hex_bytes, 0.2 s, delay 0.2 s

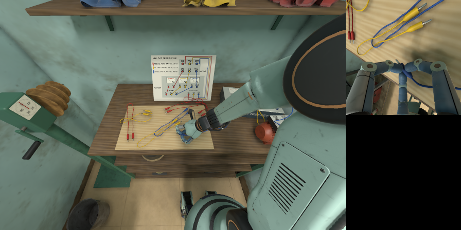R 45 579 303, -52 84 15, 81 54 -22, 8, tips 0 -10 130, 12 5 132, -12 6 132. Base. Camera 1521, 0 80 60, 100 0 0

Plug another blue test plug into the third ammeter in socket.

7FF7FA7F6800800800FFF800800800800800800800800800800800800
